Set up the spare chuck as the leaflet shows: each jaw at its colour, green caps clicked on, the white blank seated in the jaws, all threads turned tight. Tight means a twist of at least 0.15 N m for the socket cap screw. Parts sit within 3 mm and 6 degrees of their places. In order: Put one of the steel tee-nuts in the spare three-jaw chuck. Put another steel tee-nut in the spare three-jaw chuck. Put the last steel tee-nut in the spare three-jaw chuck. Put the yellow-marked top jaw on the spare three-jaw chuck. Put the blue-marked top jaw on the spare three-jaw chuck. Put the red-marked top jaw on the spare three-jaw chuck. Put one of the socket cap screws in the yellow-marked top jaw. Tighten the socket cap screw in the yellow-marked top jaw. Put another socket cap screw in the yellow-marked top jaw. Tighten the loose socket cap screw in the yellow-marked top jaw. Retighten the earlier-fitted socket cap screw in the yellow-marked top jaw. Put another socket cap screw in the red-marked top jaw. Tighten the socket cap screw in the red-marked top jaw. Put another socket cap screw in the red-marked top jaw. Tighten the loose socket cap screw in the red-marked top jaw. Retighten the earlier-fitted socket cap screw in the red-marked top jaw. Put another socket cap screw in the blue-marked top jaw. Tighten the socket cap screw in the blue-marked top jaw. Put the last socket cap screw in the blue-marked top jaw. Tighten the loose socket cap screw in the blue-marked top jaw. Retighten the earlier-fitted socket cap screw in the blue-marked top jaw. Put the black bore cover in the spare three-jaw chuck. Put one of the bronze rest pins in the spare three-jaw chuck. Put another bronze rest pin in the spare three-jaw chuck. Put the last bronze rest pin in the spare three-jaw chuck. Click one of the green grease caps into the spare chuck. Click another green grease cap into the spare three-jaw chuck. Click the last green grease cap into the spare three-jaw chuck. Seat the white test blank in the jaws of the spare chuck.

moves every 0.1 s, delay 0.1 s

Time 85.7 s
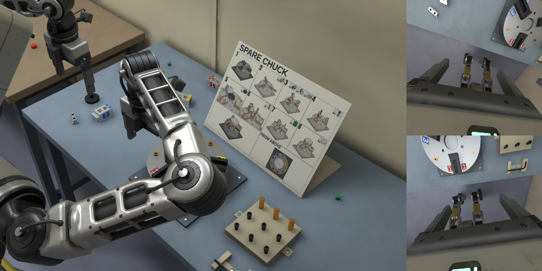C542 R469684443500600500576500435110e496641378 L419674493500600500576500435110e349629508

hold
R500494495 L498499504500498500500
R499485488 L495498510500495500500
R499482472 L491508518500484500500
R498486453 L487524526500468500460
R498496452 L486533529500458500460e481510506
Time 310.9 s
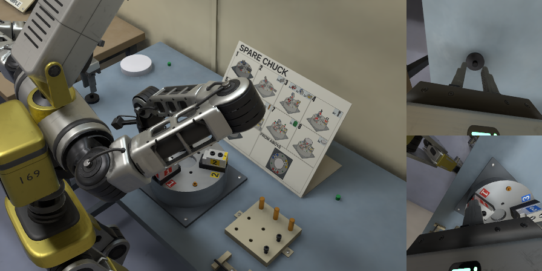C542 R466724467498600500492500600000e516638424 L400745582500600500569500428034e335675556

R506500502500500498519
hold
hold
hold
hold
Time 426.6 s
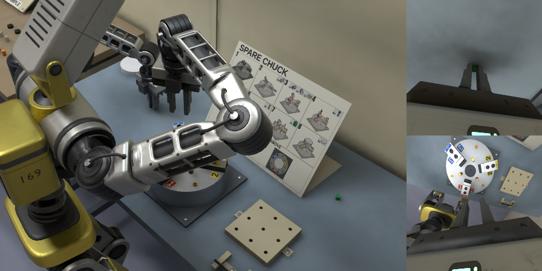C542 R485680472500600499596500472026e518637409 L456756567500600500570500428012e391672577

L520479473
L528480461
L532480455e540492493
L533481454e542489490
L533481454
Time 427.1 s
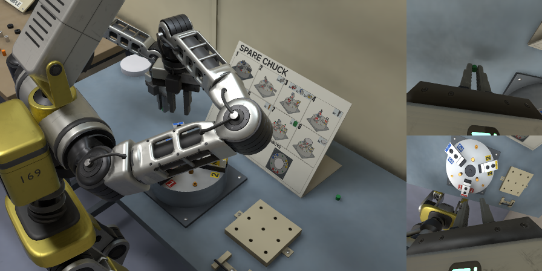C542 R485680472500600499596500473026e518637409 L468745551500600500570500428012e404668575

L533481454
L533481454
L533481454
L533482454
L533483454
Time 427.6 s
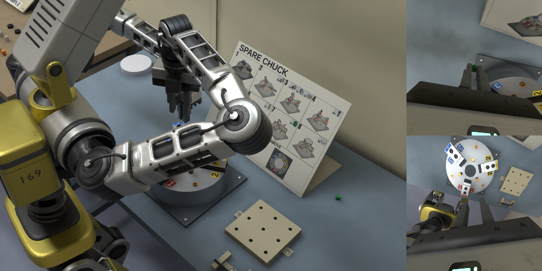C542 R485680472500600499596500473026e518638409 L486735526500600500570500428012e428664565

L533485454
L531490456
L523500467
L513509481
L506508493
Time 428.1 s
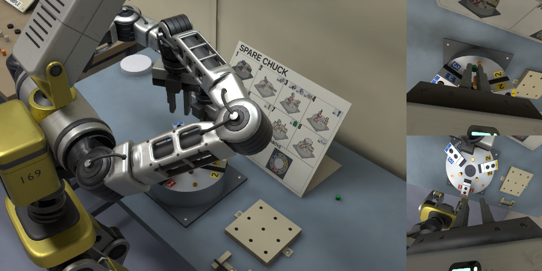C542 R485680471500600499596500473026e518638409 L503729503500600500570500428012e447663547

hold
hold
hold
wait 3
L500501501
hold
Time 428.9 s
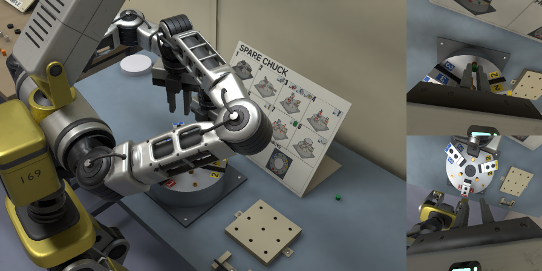C542 R485680472500600499596500473026e518638409 L504731501500600500570500428012e448665546

hold
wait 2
L500502499e501496498
L500504499e501497498
L500504499e501501499
L500505500
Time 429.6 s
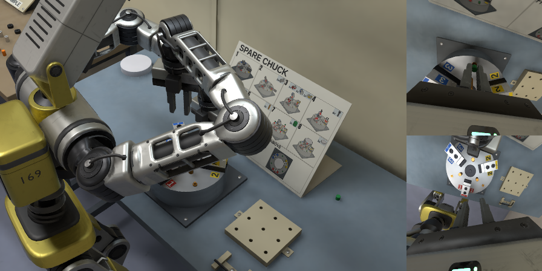C542 R485681472500600499596500473026e517638409 L504732501500600500570500428012e448664545

L500506500
L500506500
L500506500
L500506500
L500507500
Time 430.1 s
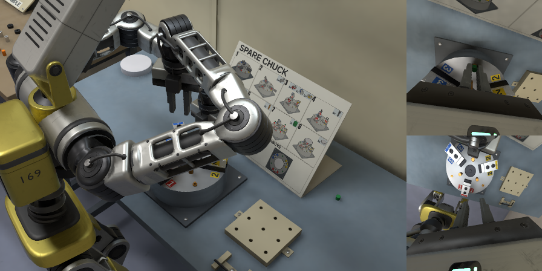C542 R485681472500600499596500473026e518637409 L504735501500600500570500428012e449666545

L500508500
hold
hold
L501501500
hold
hold
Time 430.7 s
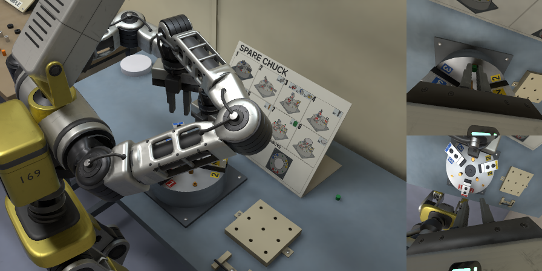C542 R485681472500600499596500473026e518638409 L504735501500600500570500428012e449666545

hold
L500500500500500500500
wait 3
L500500500500500500514
hold
hold
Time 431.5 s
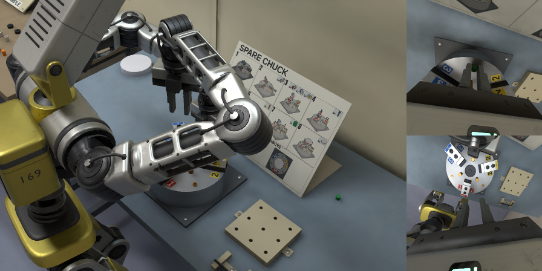C542 R485680472500600499596500473026e518637409 L504735501500600500570500428026e449666545

hold
R502499500 L500498500
R508495499500502500500 L500492500
R518496497499506500500 L500485501
R534509495497516501500 L497482505
R547524493496526502506 L492481510
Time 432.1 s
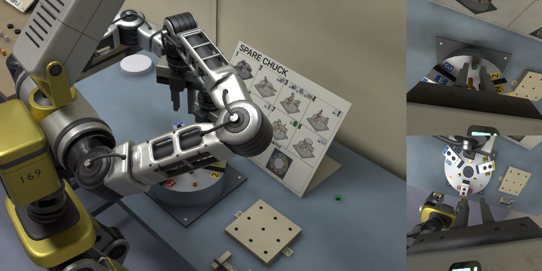C542 R489679471500600499595500469026e518638407 L504732501500600500570500428026e448664546

R549529493495533503500 L482482521500499500500
R545528493495537504500e504515488 L473485533
R540525494495538504500e502511490 L468495539
R537523495496538505500e502510493 L468506539
R535522496497538505500 L469516538
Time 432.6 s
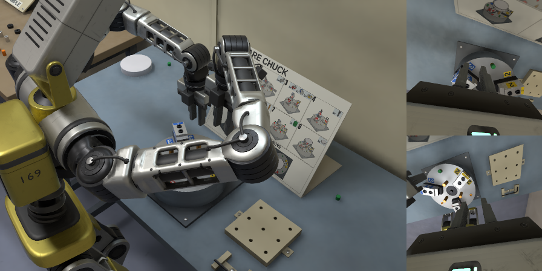C542 R513693468490599492560500420032e521647400 L493724515501600500570499429026e436659558

R533521497498538505500 L472521533
R532520497499538506500 L481521522
R531520497499538506500 L490518511
R531519498501537506500 L497510504
R531519499502537506500
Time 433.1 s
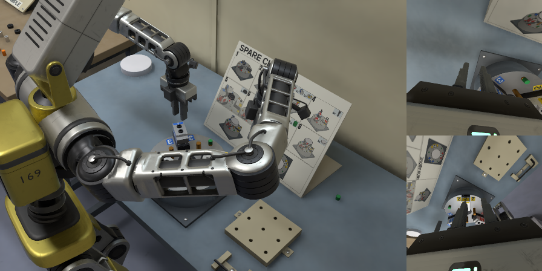C542 R533705466474597503484499401032e522655396 L481734529500600500570500429026e422664569

R531519500503538506500e500509492
R532519500503538505500e499508491
R533518500504538504500e499510490
R534519499505538504500e498511488
R536519499506538503500e498509489
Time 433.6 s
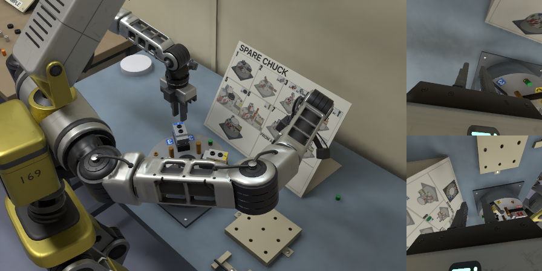C542 R549715466474593526428499431032e522660392 L481734529500600500570500429026e422664569

R538520499506538502500
R540521499507538501500
R542523497507538500500
R545527496507538499500
R546532496507537498500
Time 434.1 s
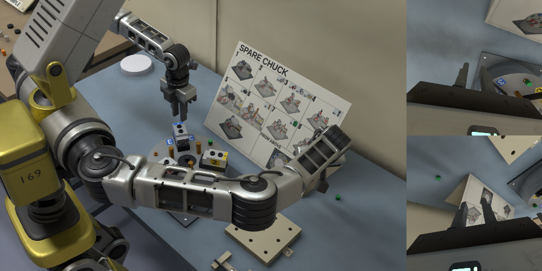C542 R572728465501587549400499504032e521667388 L481734529500600500570500429026e422664568

R545540497506533497500
R541542499504527497500
R532532507502517498500
R521519513501508498500
R509508510
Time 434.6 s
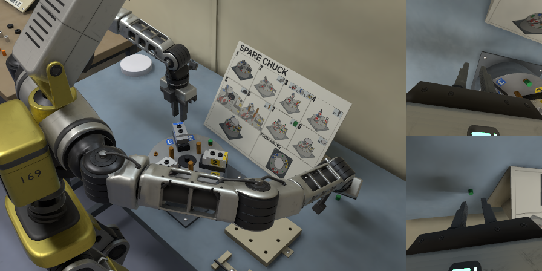C542 R593745464527583549413499549032e523675396 L481734529500600500570500429026e422664568

R502502504
hold
hold
hold
hold
R499507500501500500500
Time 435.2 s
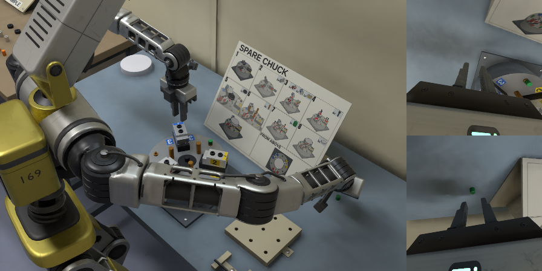C542 R595747467529582549414501551032e524677400 L481734529500600500570500429026e422664568

R499515501
R499518501
R500515500
R500509500
hold
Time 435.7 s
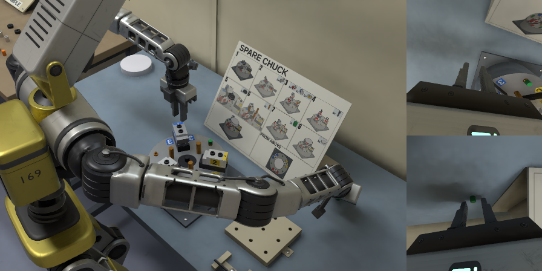C542 R595754467529582549414500551032e524682402 L481734529500600500570500429026e422664568

hold
R500500500500500500468
hold
hold
hold
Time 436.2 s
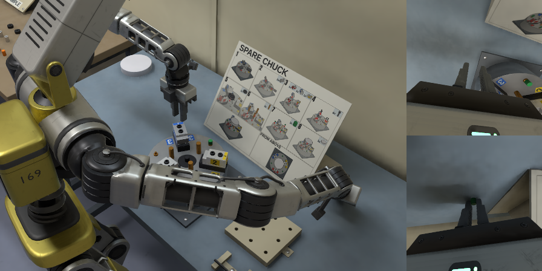C542 R595755467529582549414500551012e524682402 L481734529500600500570500429026e422664568

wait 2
R497487500
R493473500500498500500
R486458499500494500500e499470479 L499500500
R478451499500491501500
R468451500500488501500
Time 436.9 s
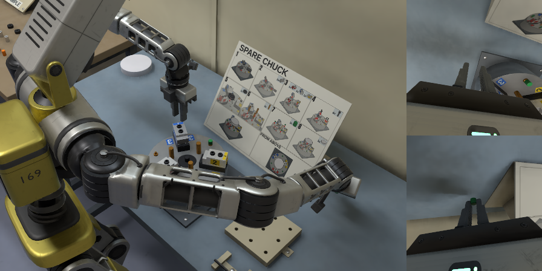C542 R591744467527582551412500547012e524674397 L481734529500600500570500429026e422664569

R458459500500485501500
R448473500500482500500
R441487499500480500500
R437496499500479501500
R436499499500479501500
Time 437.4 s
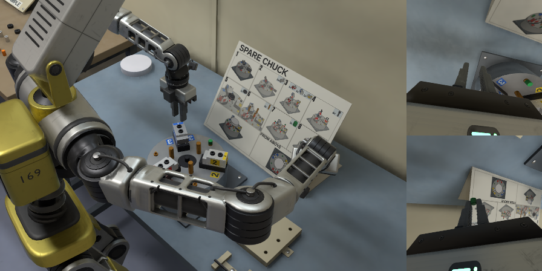C542 R567726467512582556402501521012e518665380 L481734529500600500570500429026e422664569

R435500499500479501500
R435500499500478501500
R436500499501479501500
R436501498500480501500e492500489
R436501498500481500500e494500492
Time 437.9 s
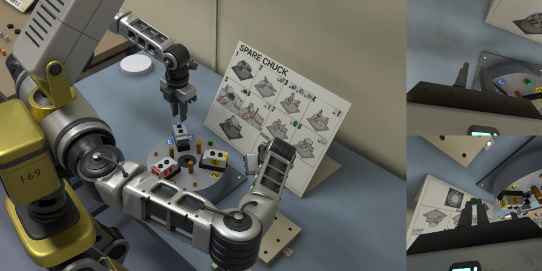C542 R533726466490582557402500482012e512667369 L481734529500600500570500429026e422664569

R437500498500483500500e495501494
R437501497500485501500e496501494
R441503498500488501500e499501499
R457508499500492501500e502501502
R475512499500496501500
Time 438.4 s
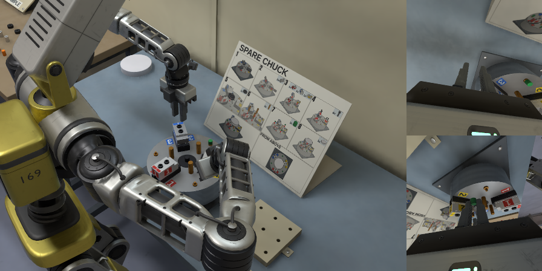C542 R499726464474582551411500455012e509667365 L481734529500600500570500429026e422664569

R489509499
R497503500500499500500
R500500500
hold
hold
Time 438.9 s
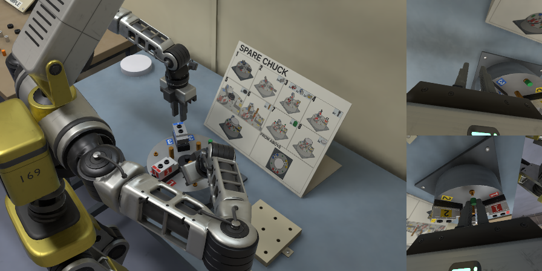C542 R492730464471582550413500451012e510668366 L481734529500600500570500429026e422664569

R500501500
R500502500
R501504500
R501505500
R500506500
R500506500
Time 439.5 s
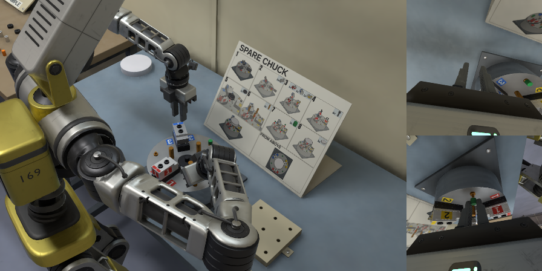C542 R492731464471582550413500451012e510668367 L481734529500600500570500429026e422664569

R500506500
R500506500
R500505500
R500506500
R500508500
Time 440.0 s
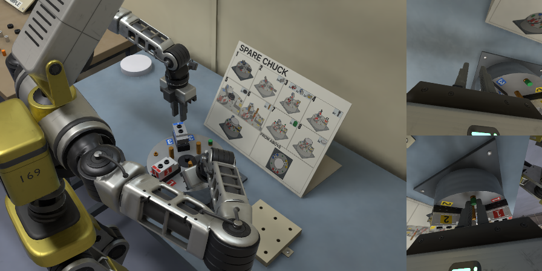C542 R492733464471582550413500451012e511669367 L481734529500600500570500429026e422664569

hold
R501500500
hold
hold
hold
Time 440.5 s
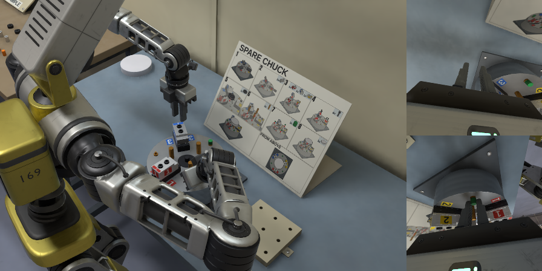C542 R492734464471582550413499451012e511669367 L481734529500600500570500429026e422664569

hold
hold
R500500500500500500514
hold
hold
R500500500
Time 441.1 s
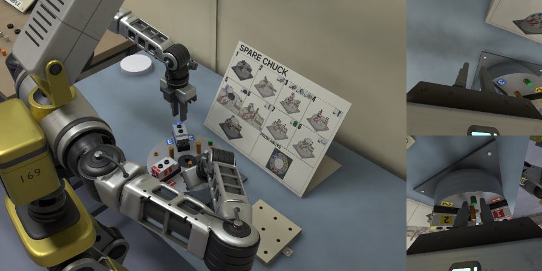C542 R492734464471582550413500451026e511669367 L481734529500600500570500429026e422664569

R500497500 L499497504
R500490500 L498490511
R502484500499501499500 L497488525501498499500
R507484498498501498500 L495497545503496497500
R516491494492500496500 L493506559504494496506
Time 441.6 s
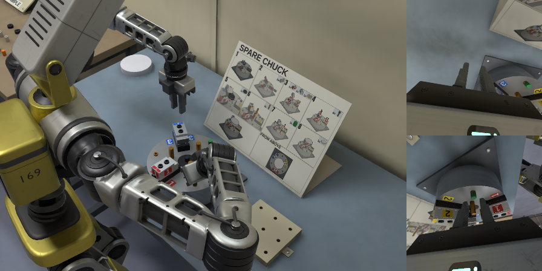C542 R493729464473582549413500451026e510668366 L480731537501600501572500430026e418662570

R528501489481499490500 L491510563505492496500
R536507486473500485500 L492510564506490495500
R538509485470500483500e522479542 L492510564507489495500e475502506
R533510486473500485500 L492509564508489495500
R523513490483500490500 L492509564508489494500
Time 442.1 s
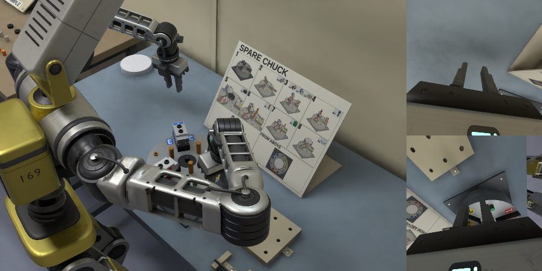C542 R509730457493599512413500451026e517661378 L475736572509599512583500444032e402665576

R512513495491500494500 L491510564509488495500
L491509564509488496500
R501501500 L492508564509489496500
L491509564509490496500
L491509563508491497500
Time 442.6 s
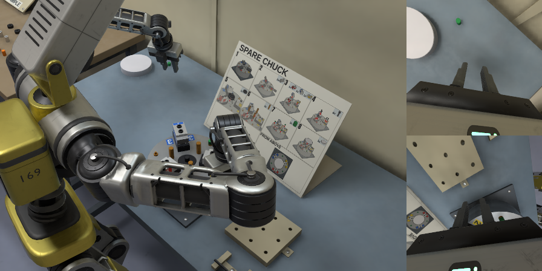C542 R514734455500600500413500451026e520659386 L470741607512595530593500462032e395668577

L492510562506492498500
L494510555505494498500
L495512539504496498500
L498510522
L500505508
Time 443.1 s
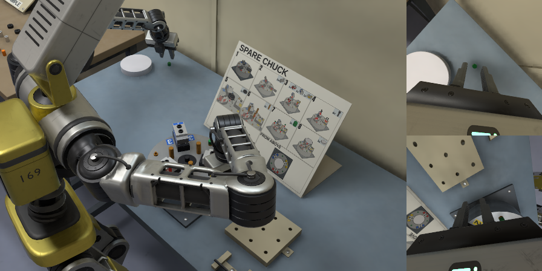C542 R514734455501600500413500451026e520659386 L465747635511591540596500474032e401674576

L501501501
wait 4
L501500500
hold
L501501499
hold
